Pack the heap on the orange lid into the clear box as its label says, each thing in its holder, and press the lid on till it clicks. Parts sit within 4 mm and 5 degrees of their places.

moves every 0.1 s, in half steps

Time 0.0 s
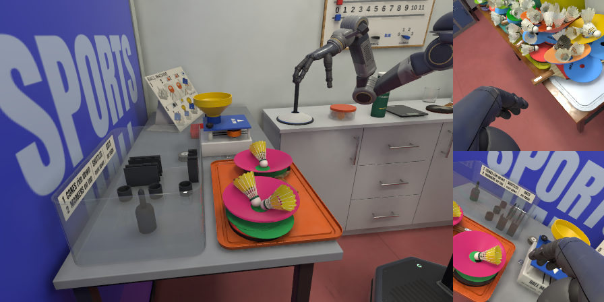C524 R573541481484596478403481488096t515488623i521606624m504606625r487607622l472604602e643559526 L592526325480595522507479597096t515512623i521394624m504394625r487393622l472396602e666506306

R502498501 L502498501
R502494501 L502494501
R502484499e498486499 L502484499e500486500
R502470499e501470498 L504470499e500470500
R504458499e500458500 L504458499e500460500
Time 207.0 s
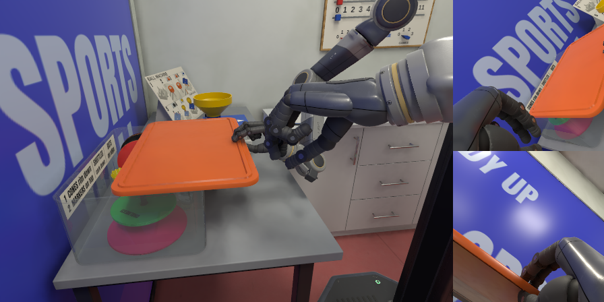C524 R503565410401509489491401495000t515543622i524557625m506557624r490543556l478542551e569544480 L518538329458589520567545441006t515464625i524443625m506442625r490459566l478461560e625535294

hold
R502502501t501518492i496488495m499489495
Rt499500500i499500500m499500500
R501504502t499499500i499502500m500501500
R501504502t500498500i500503500m500503500
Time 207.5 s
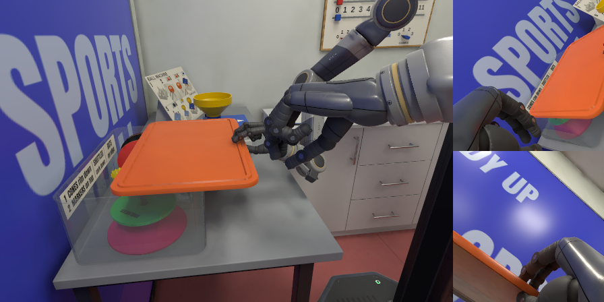C524 R503566409401510489490401495004t515540623i524559625m506558624r490543556l478542551e569544480 L518538329458589520567545441006t515464625i524443625m506442625r490459566l478461560e625535294

R501504502t500498500i500503500m500503500
R501504502t500491500i500508500m500508500r500499502l500499501
R501504502t500478501i500516501m500516501r500498506l501497503
Rt500475500i500514500m500515501r500499504l500499504
R502500501t500483500r500499503l501499503
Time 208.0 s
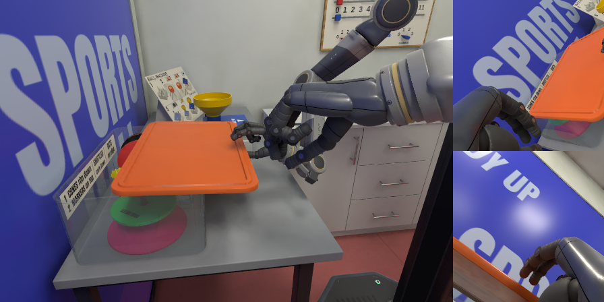C524 R503567410401511489489401495040t515520624i524574626m506574625r490541560l478540554e569544479 L518538329458589520567545441006t515464625i524443625m506442625r490459566l478461560e625535294

Rt500496500i500503500r500499505l501499505
Rt500502501
Rr500500504l500500504
hold
hold
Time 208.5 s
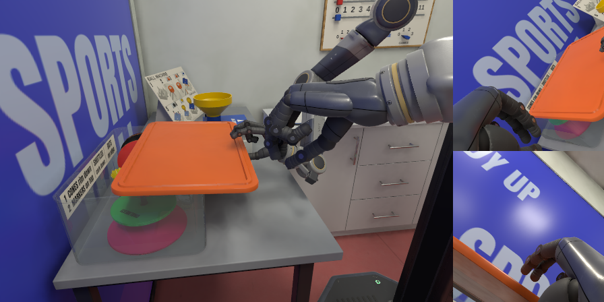C524 R503568409401511489489401495046t515516625i524577625m506577625r490540566l478539560e569544479 L518538329458589520567545441006t515464625i524443625m506442625r490459566l478461560e625535294

R526500505t500504500i500498500m500499500 L490508505503482488500t500508500i500492500m500492500
R550502506t501514498i499493499m500494499r500500498l501500498 L479520507507464477500t500517500i500483500m500484500
R558502508t500505500i500497500m500498500r500499500l501500500e534518518 L481522509507458475500m500485500
R557498512499502498500t501513497i499493499m500493498r500500498l500500498e540518522 L485518510505458474500
R545482523499512489500t499494501i500502501m500501501r500500501l500500501e531508530 L487514511505456476500i500497500
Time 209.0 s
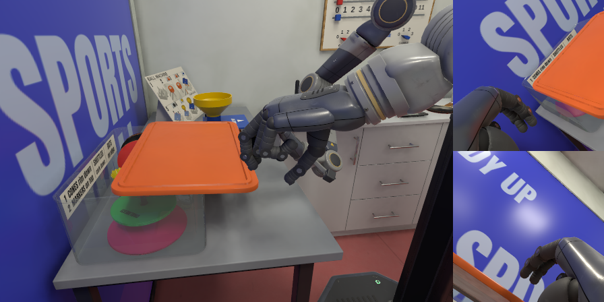C524 R516567412401513491487401495028t516528623i523570625m506571624r490540564l479539558e576547484 L513543330472595513590531469039t515480625i524426625m506426625r490459566l478461560e620531291

R526468532500522479500i500503500m500502501 L487516509503454476500
R496460534501528467500 L489518509500454477500
R474460532501530459500t500497500i500501500 L490518512500454479500
R468464532503526453500 L492522514500454479500
R470468533502522451500 L494524513499456481500e442490513
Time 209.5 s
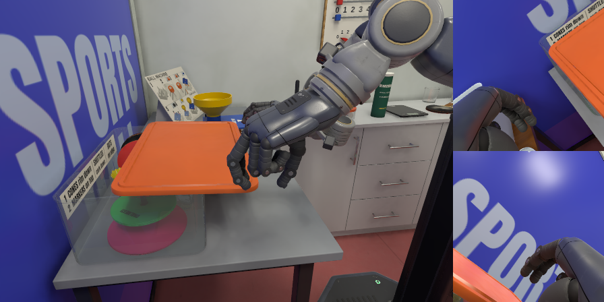C524 R512559422414548516451413501040t515519624i523574625m506574625r490540566l479539560e581547491 L511549333489599505599510512040t515480625i524426625m506425625r490459566l478461560e606529293

R472472533502516449500 L500514508499472489500
R476476535501512446500e500500500
R479478538499508446500e492496500
R480482540496504447500e483490501
R479484544495500446500e477482506
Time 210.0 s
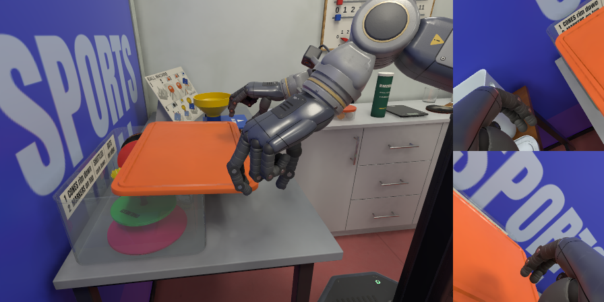C524 R506554432451584521415448507040t515519624i523574625m506574625r490540566l479539560e581547491 L511551333491600504598508520040t515480625i524426625m506425625r490459566l478461560e602528293

R479486550491498445500e474476511
R480488561482496447500e483474524
R480488571476492454500e496474534 L501500502
R481488588471488465500e524482546
R483490595469486477500e543490546
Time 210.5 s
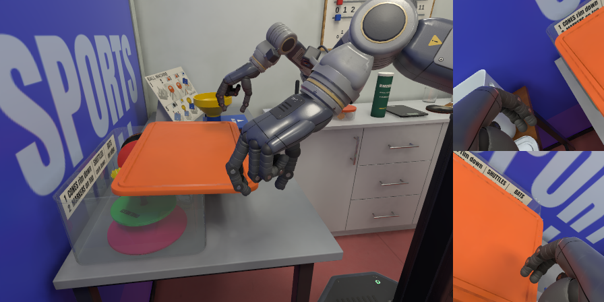C524 R501552451490599500401490505040t515519624i523574625m506574625r490540566l479539560e580541499 L510551333492600504598507520040t515480625i524426625m506425625r490459566l478461560e602528294

R492492564480490490500
hold
hold
hold
hold
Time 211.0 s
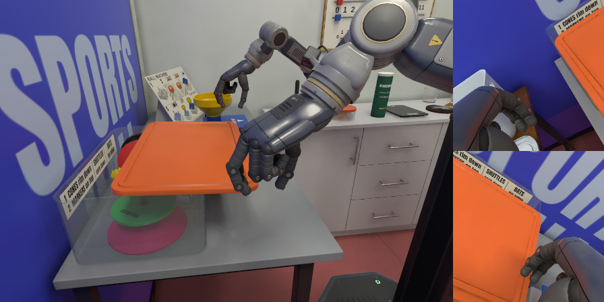C524 R501551456492600494400492503040t515519624i523574625m506574625r490540566l479539560e584540503 L510551333492600504598507520040t515480625i524426625m506425625r490459566l478461560e602528294

R502500501
hold
L506498502
L504498501
hold
hold
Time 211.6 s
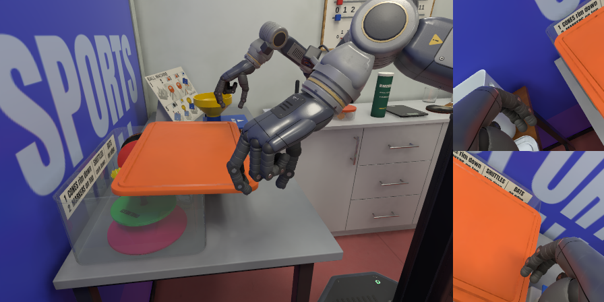C524 R501551456492600494400492503040t515519624i523574625m506574625r490540566l479539560e584540503 L511551333492600504598508520040t515480625i524426625m506425625r490459566l478461560e602528294

hold
B503498500
B512493500
B524487501
B535481501
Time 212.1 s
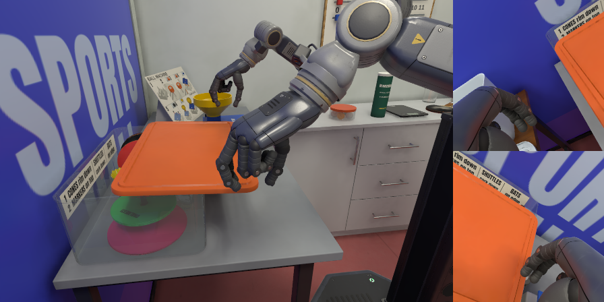C524 R494550458492599494400492503040t515519624i523574625m506574625r490540566l479539560e578540505 L505550336491599504598508520040t515480625i524426625m506425625r490459566l478461560e597528296

B543477501
B545475501
B542476501
L509496498 B536480500
B526486500
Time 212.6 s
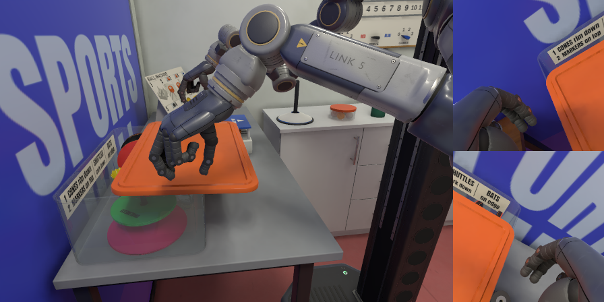C524 R468552470493600494400493502040t515519624i523574625m506574625r490540566l479539560e554540515 L479551347492600504598507520040t515480625i524426625m506425625r490459566l478461560e573528306

B514493501
hold
hold
hold
hold
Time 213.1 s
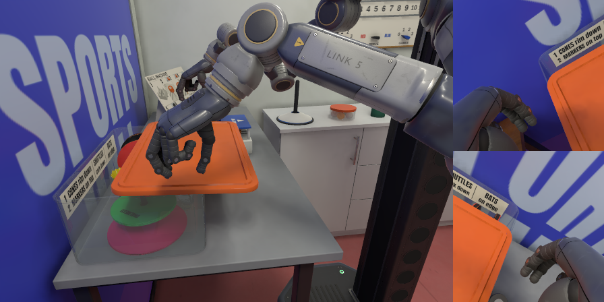C524 R468551469492600494400492502040t515519624i523574625m506574625r490540566l479539560e551540517 L479550346491600504598508520040t515480625i524426625m506425625r490459566l478461560e570528307

hold
hold
hold
hold
hold
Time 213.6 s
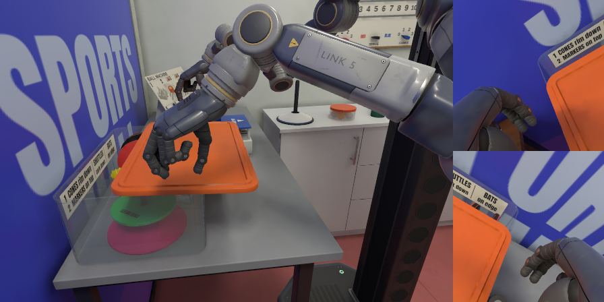C524 R467551470492600494400492502040t515519624i523574625m506574625r490540566l479539560e550540517 L478551347491600504598508520040t515480625i524426625m506425625r490459566l478461560e570528308

hold
R501524496500502500500 L501524504501498498500
R502548494500506500500 L498550506501494498500
R502552492500506500500 L500554508501494498500
R503546490500504500500 L502548509501494498500
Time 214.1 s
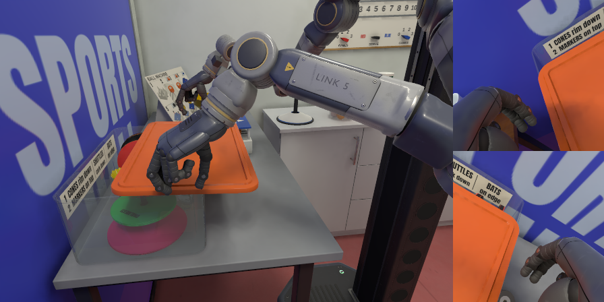C524 R467561468492600494400493506040t515519624i523574625m506574625r490540566l479539560e554544514 L478560348493600504597506524040t515480625i524426625m506425625r490459566l478461560e571532310

R505536489 L502538509501496498500e499512510
R505524489500502500500 L501526511
R503512488 L501512513
R501502488 L502502513
R501498488 L501498513
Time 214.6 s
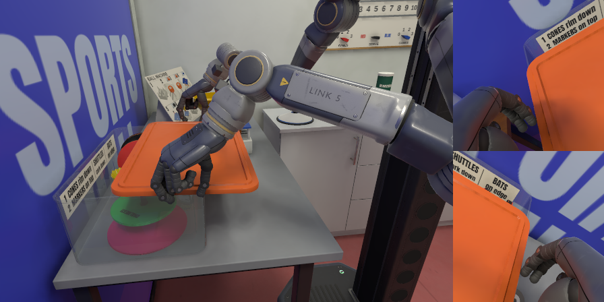C524 R467565465493600494400493507040t514519624i523574625m506574625r490540566l479539560e555547511 L477565351494600504597505525040t514480624i524426625m506425625r490459566l478461560e571535312

R503498488 L500498515
hold
R505500491t503500500i501500500 Lt503501500
Lt504501500
Rt504499501i502500500 Li501500500
Rt505499501 Lt505501500
Li502500500
R505500489t506499500i502499500e495494505 L503498511t506501500
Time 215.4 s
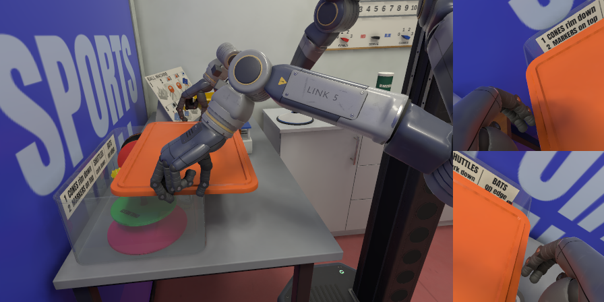C524 R467565465492600495401493508040t513520625i523575625m506574625r490540566l479539560e555547510 L477565351494600504597505526040t513480624i523426625m506425625r490459566l478461560e570535313

R504498487e493494504 L502498515
R504492487 L502492515t506502501
R504484487t507498500 L502484515t507502501
R504478487497496497500 L504478514502502499500
R504476487497496495500 L504474514503502497500t508502501
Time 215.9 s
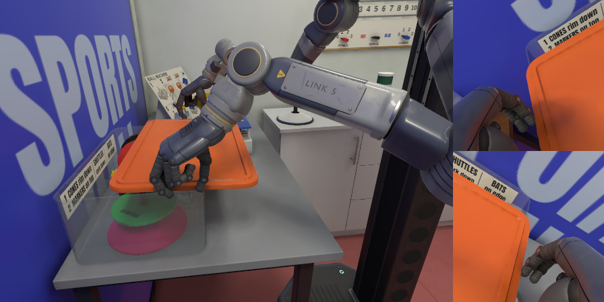C524 R467562464494600495400495507040t513519624i523574625m506574625r490540566l479539560e552545511 L477562351495600504596504526040t513480624i523425625m506425625r490459566l478461560e568534313

R502472486498496493500t508499501 L504472516504500493500
R500472485498496491500 L504472516503500490500t509502500
R500482485 L504480516
Rt509498500 Lt510502500
R506496487498496499500i502499499 Li502501500
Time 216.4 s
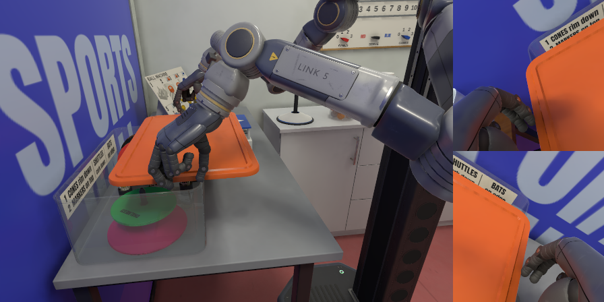C524 R466558464499600496400499507040t513520624i523575625m506574625r490540566l479539560e547541512 L478558352500600504596499527040t513480624i523425625m506425625r490459566l478461560e564531312

Rt510498500 Lt511503500
hold
hold
R542498483t510499500i502499500 L540498513t511502501i502500500e523506492
R582498482 L578498512t512502501e553516488
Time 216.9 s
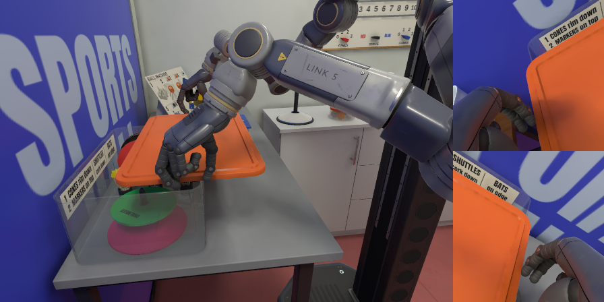C524 R471558464499600496400499506040t514520624i524575625m506574625r490540566l479539560e549542513 L483558351500600503596499527040t514481624i524426625m506425625r490459566l478461560e567531311

R599496481t511498501i502499501 L595494511e567522492
R599494481 L597494511e568522496
R595496479e555528491 L595498511t512502500e571520500
R593500481t511498500i502499500e558526487 L590500511e574516503
R592500483t512498500e563526485 L588498513t513502500e577512506
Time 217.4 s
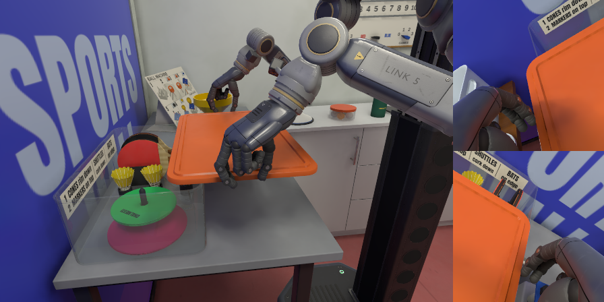C524 R497557463498600496400498506040t514519625i524574626m506574625r490540566l479539560e566551511 L508558350499600503596500527040t514481624i524426625m506425625r490459566l478461560e588536310

R590498482e563522483 L588498513e579508508
R584498484t512499500e558514487 L581496515
R571502485e552506498 L568500515i501500500
R551518488e552492515 L549518516t514502500
R535536487t513498500e547474540 L532536518e551484502
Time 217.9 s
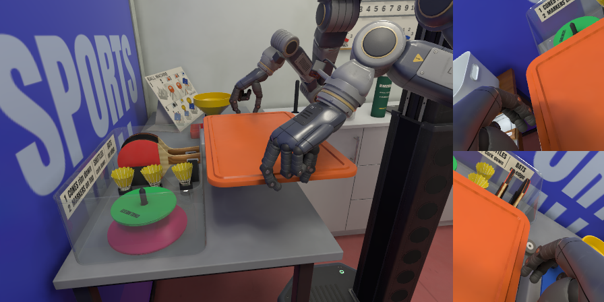C524 R514560463498600496400498506040t514520624i524574626m506574625r490540566l479539560e583553511 L525560350499600503596500527040t514481624i524426625m506425625r490459566l478461560e610537312

R520550487e529456560 L518550518e534466485
R512562487e510446567 L508560517e514458473
R506574485t513498499i502499499e491440566 L501572517t514502500e495458467
R504582485e475442559 L499582516e478460467
R502586484e460448547 L499586516t515502500e467468472
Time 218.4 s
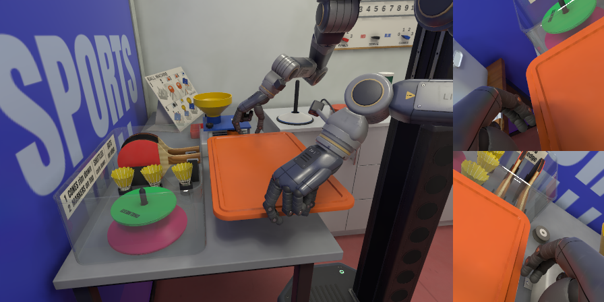C524 R515580463499600497400499506041t515519624i524574625m506574625r490540566l479539560e585538529 L526580350500600503596499527040t514481624i524426625m506425625r490459566l478461560e613525305

R502586486e454462530 L499586518e460484480
R504584487t508499501i501500501m500499500e471488508 L499584518e471510498
R504578485t502505500i499498500m500497499r500500499l500500499 L499578518e477522506
R504560485t501510499i499495499m500495498r500500497l500500497 L501558517t514502500e476514504
R506540485t502510499i500494499m500496499l501500497 L501540517e482512503
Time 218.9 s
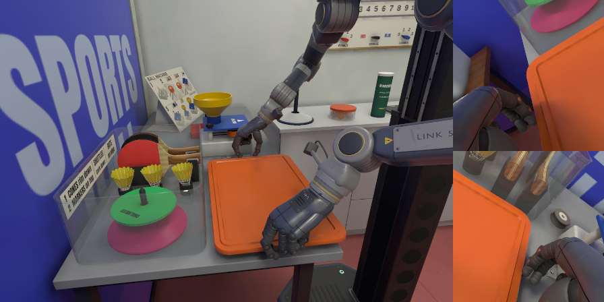C524 R514600463499600496400499506035t512523623i522576625m506570624r490540564l478539558e580534532 L526600350500600503597499526041t516481625i524426625m506425625r490459566l478461560e606524303

R506530485t503505500i501495500m500499500r500500497 L502530515
R506524485t504501500i501496500m500502501r500500497l501501498 L500524515
R506512485t503498501l500500498 L500512515i500499500
Rt503497500i502496499m500502500r500501498l500501498 Lt512501499
Ri502497499r500501500l500501500
R504500487t504497501i502497500l500500501
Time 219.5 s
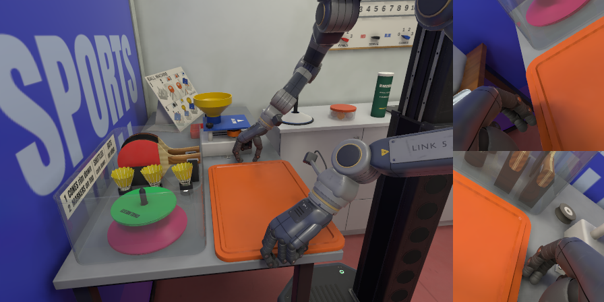C524 R514605463499600496400499507035t511525623i522576625m506572625r490541560l479540554e580536530 L526605350500600503597499526041t516481624i524426625m506425625r490459566l478461560e605526304

Rt504497501i502498500m500501500r500500502l500499502 Lt512501500
R505498495t504497501r500500502 L503498505i500499500
R505498505m500501501r500500502l500500502 L504496495
R502498513t503497501 L504494487t510500500
R501492517500498500500r500500501 L502488484
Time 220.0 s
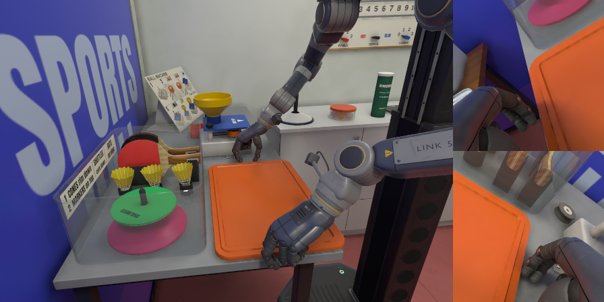C524 R514604465499600495400499505037t514522624i523574625m506574625r490541563l478540557e581534532 L526605348499600505597499526042t524482624i524425625m506425625r490459566l478461560e606525303

R501466511509498498500 L501464490499500498500t503499500
R499442502520498497500t500498500m500501500r500500502l500500501 L499436498495500495500t493499500
R495438495535494495500 L487422501493502490500t489499500
R491444493546488490500i500501500r500500502l500500501 L475418501490506485500e421446469
R488442492547482482500 L458420502492516477500
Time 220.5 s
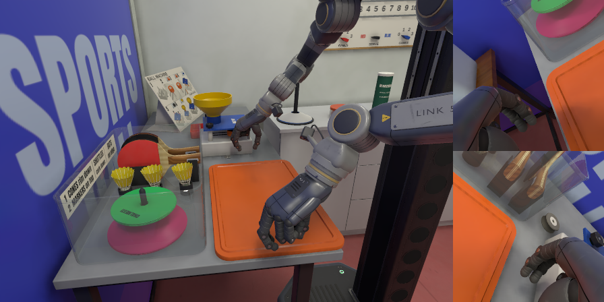C524 R513591466502598519400503500040t515519624i524574625m506575625r490541565l478540558e569536529 L523588347507600499597493524041t517481624i524425625m506425625r490459566l478461560e597514297

R485440494540476476500 L443422504499524475500t498500500
R483442495522466475500l501499501 L436428507509534477500
R482442499505458474500 L437434509517544484500
R482446503490454478500 L446438507522548496500
R482452503479452486500 L455444504524548505500
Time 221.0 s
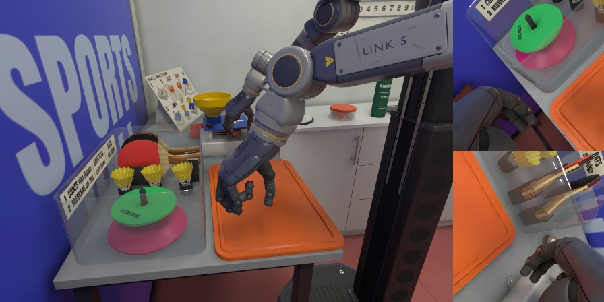C524 R508575465513592537409526468040t515519624i524575625m506575625r490540566l479539560e555532527 L507569348523597502596477487041t515481624i524425625m506425625r490459566l478461560e578492294

R484456504476452491500 L463450498521548512500
R484458504473454494500 L468454495520548518500
R482460505469454499500e544468534 L473456492519546522500
R481460507468456503500e547478526 L476456491516546525500
R480458511467458507500 L482456489515546529500
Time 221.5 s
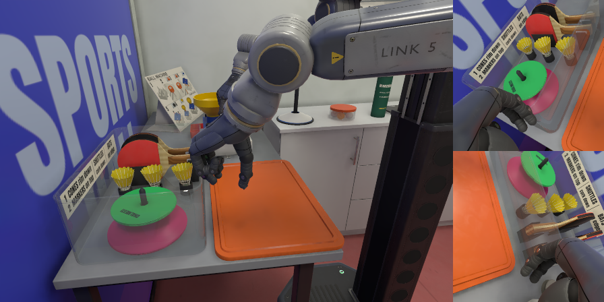C524 R502563466503599516434514426040t515519624i524575625m506575625r490540566l479539560e565523537 L496555347509599511583499444041t515481624i524425625m506425625r490459566l478461560e583499294

R479456515466458511500 L488454482514544531500
R476452520465460515500 L496452476511542534500
R468446526463462519500 L504450472510540536500
R458440538467466522500 L510448463510538538500
R451436548471470523500 L515450461510534536500
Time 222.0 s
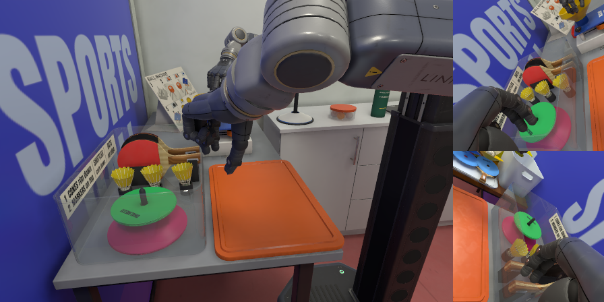C524 R492549471488598481465478409040t515519624i524575625m506575625r490540566l479539560e572526536 L495542340483596524550529419041t515481624i524425625m506425625r490459566l478461560e589512296

R446438557476478518500 L513468475506520523500
R447444560484486512500
R468466539
hold
R502498501500500500500
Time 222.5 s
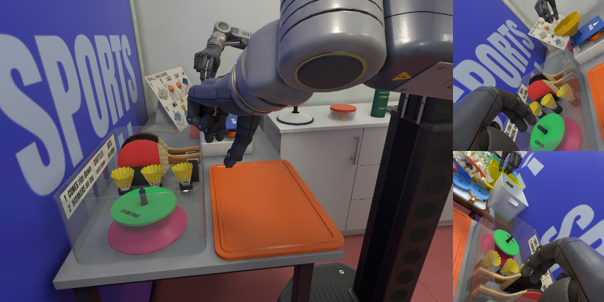C524 R481537482482593467479464409040t515519624i524575625m506575625r490540566l479539560e564524536 L496538337476593528539536415041t515481624i524425625m506425625r490459566l478461560e590515297

hold
hold
hold
hold
R502502499 L500500500
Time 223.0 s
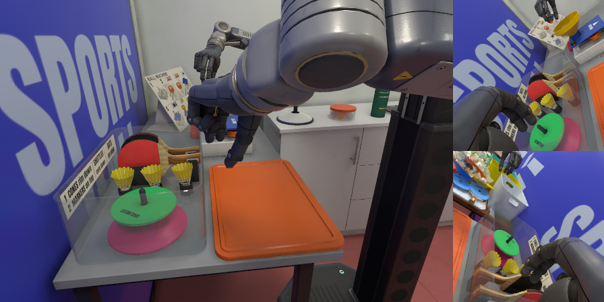C524 R481537482482593467479464409040t515519624i524575625m506575625r490540566l479539560e564524536 L496538337476593528539536415041t515481624i524425625m506425625r490459566l478461560e590515297

R501504498
hold
L502498501
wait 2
R476514466507510491500t500505500i500496500m500495500e473486501
R448530429511522482500e443476494 Le497494497
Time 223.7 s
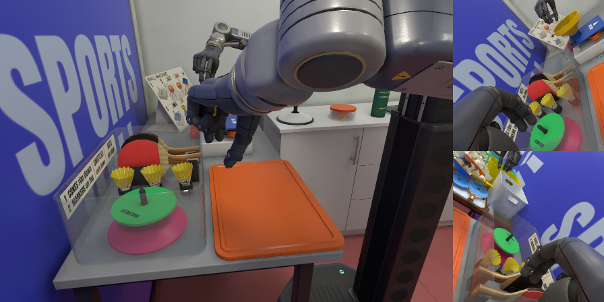C524 R479539479484594470475466409038t515520624i524574625m506573625r490540566l479539560e562523536 L496538337476593528539536415041t515481624i524425625m506425625r490459566l478461560e590515297

R437534413515530477500t500505500i500496500m500495500e427468487
R435534415519536476500t500504500i500496500m500495500e416458480
R437534415521540477500t500504500i500496500m500495500e408450472
R438534418523544479500t500504500i500496500m500495500
R438534418521546483500t500504500i500496500m500494500
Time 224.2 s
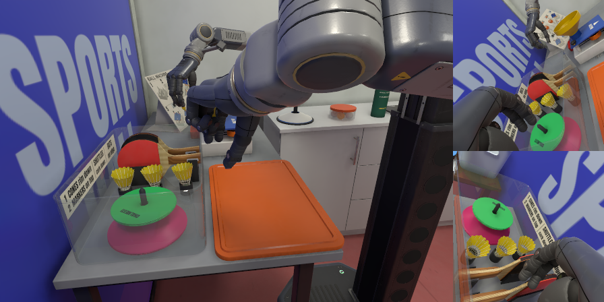C524 R462550457499600490440492420023t515528624i524567625m506565626r490540566l479539560e538511529 L495538337476593528540536415041t515481624i524425625m506425625r490459566l478461560e590514297

R436534417520548489500t500504500i500496500m500494500
R436532419518550497500t500504500i500496500m500494500
R438532420513550504500t500505500i500495500m500495500e427472413
R437532422505548512500t500505500i500495500
R437530424499546518500t500505500i500495500
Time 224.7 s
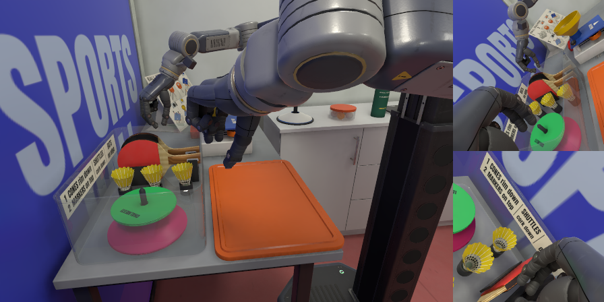C524 R444559435501600503411502454009t515534624i524560625m506556626r490540566l479539560e517503507 L495538337476593528539536415041t515481624i524425625m506425625r490459566l478461560e590514297

R439532424496544522500t500503499i500499500m500498499
R438534426491540523500t501511496i499495498m500494497r500500498l500500498
R441538431490534520500t500503499i500498499m500498499r499500500l500501500e478522396
R447542439491528516500t501508498i499495499m500497499r500500498l500501499
R465550457495516511500t501512495i499494498m499495497r500500497l500500497
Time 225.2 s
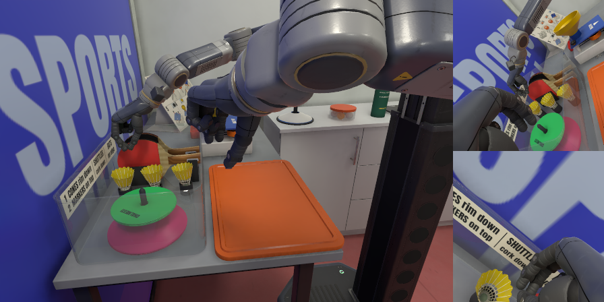C524 R426570415485599499402485487000t516542623i523555624m506553624r490540565l479540559e510509479 L495538337476593528539536415041t515481624i524425625m506425625r490459566l478461560e590514297

R481554478496506505500t501513495i499494498m499494497l501500497
R491534493t499493502i501502501m500504501r500500502l500500502
R499510502m501505502r500500502l500499502
R503500503m501504502r500500502l500500502
Rr500500501l500500501
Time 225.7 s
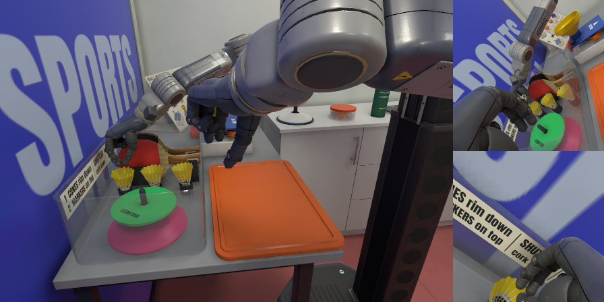C524 R424577411483599498402483490002t515538624i524555625m506556625r490540565l479539559e511513472 L496538337476593528539536415041t515481624i524425625m506425625r490459566l478461560e590514297

hold
Rr500500501
hold
R503496503
hold
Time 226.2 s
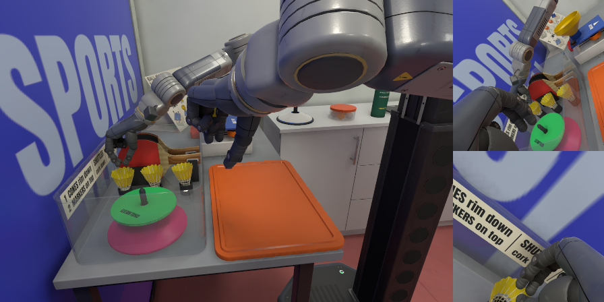C524 R424577411483598498402483490003t515538624i524556625m506556625r490540566l478539559e511513472 L495538337476593528539536415041t515481624i524425625m506425625r490459566l478461560e590514297

hold
hold
R501514502
R501530502
R502534501
R501530502
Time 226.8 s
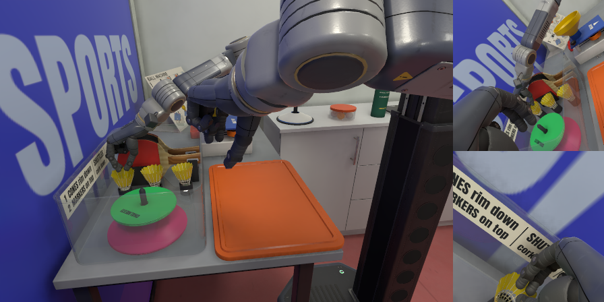C524 R423583411483599498402483490003t515538624i524556625m506556625r490540566l478539559e512515470 L496538337476593528539536415041t515481624i524425625m506425625r490459566l478461560e590514297

R499522504500500500500
R496512507
R493506510
R490500512
R491498510
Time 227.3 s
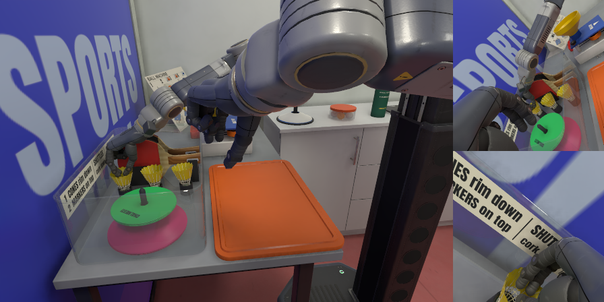C524 R421586413483599498402483490003t515538624i524556625m506556625r490540566l478539559e512517467 L496538337476593528539536415041t515481624i524425625m506425625r490459566l478461560e590514297

R493498509
R496498507
R498498506
R500498506
R503498503
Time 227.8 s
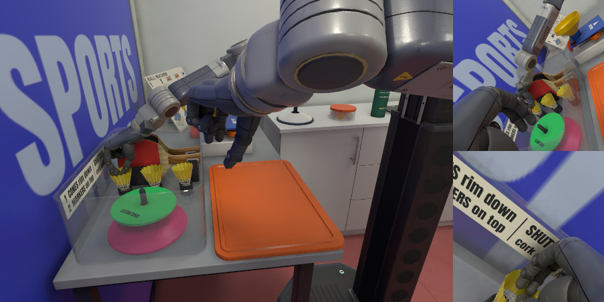C524 R419586414483599498402483490003t515538624i524556625m506556625r490540566l478539559e512517466 L496538337476593528539536415041t515481624i524425625m506425625r490459566l478461560e590514297

R508496500
R515494498
R513482499e495488511
R508470502
R512458503
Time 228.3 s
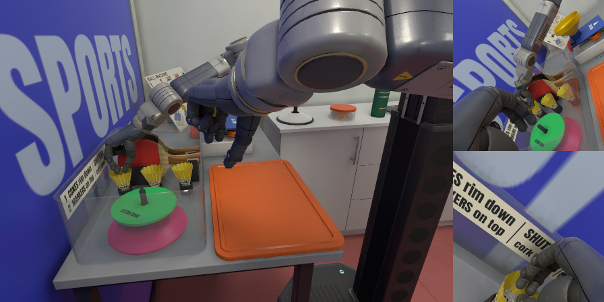C524 R421583413483599498402483490003t515538624i524556625m506556625r490540566l478539559e511514469 L496538337476593528539536415041t515481624i524425625m506425625r490459566l478461560e590514297

R515456504
R512472503
hold
hold
R502498501
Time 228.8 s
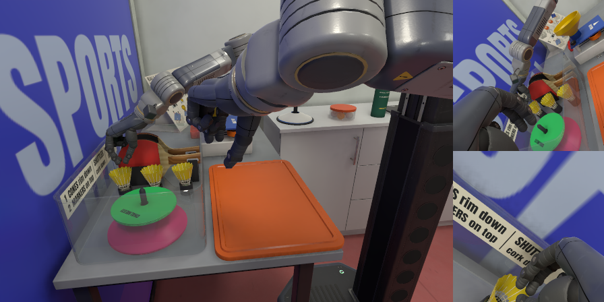C524 R423577414483599498402483490003t515538624i524556625m506556625r490540566l478539559e511512473 L496538337476593528539536415041t515481624i524425625m506425625r490459566l478461560e590514297

R501500502
R495510503
R491524504
R489528501
R492528500
